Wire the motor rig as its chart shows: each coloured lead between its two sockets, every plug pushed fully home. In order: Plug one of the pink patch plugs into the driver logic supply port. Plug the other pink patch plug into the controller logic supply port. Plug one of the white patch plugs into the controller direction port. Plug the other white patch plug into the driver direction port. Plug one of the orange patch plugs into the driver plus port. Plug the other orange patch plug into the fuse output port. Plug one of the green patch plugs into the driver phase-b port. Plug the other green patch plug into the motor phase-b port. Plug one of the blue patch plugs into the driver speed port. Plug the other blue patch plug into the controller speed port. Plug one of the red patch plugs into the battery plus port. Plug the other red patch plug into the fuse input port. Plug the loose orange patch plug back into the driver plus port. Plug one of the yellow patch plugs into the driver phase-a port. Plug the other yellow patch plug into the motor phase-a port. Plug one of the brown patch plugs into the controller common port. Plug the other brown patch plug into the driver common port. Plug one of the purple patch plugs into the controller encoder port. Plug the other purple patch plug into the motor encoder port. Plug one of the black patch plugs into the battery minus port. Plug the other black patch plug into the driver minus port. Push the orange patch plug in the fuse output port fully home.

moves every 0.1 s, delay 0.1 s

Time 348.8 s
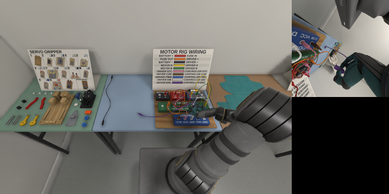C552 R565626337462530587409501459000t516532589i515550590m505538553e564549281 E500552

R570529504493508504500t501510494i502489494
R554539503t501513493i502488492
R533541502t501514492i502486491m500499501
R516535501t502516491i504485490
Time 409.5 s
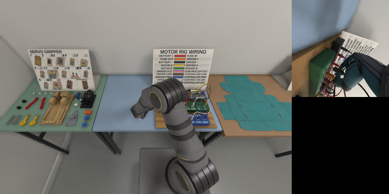C552 R532653361592539503499496600002t515527591i516546592m506538552e518565306 E500552

hold
hold
hold
R501503500499500507500t502511495i502490494
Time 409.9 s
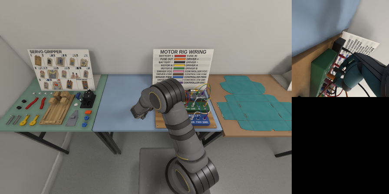C552 R532654361592539503499496600002t515527591i516546592m506538552e517566306 E500552

R501506500498499515500t503513493i503488492
R501509500497499521500t503515493i503487491
R501511500497499523500t503516491i503485489
R501513500498499518500t502512495i502489493
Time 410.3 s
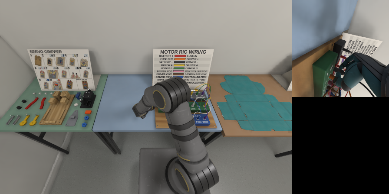C552 R532657361584554502498498600001t515528590i516546591m506538552e522561304 E500552

R501514500
R501513500t504514494i503487492
Rt504516492i503485489
Rt504517491i503484489
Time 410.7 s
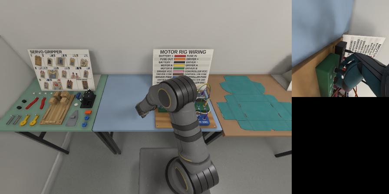C552 R531661360579562502499498600001t513528589i516546591m506538552e521563303 E500552

Rt504518490i504483488
hold
Rt505518491
Rt504514494i503487492
R501505500499498500500t501505499i501495498
R501503500499495500500t500499500i500500501
R501501500499494499500t501499500i500501500
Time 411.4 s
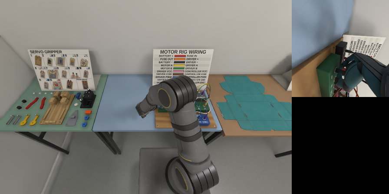C552 R530662360578563502498498600002t511528589i516546591m506538552e522563303 E500552

R501499500499494499500t501498500i500501499
R501498501499497499500t501497500i500502499
R501499501500501500500t500494500i499507499m500499502
R501499501500504500500t501488501i498515499m500499505
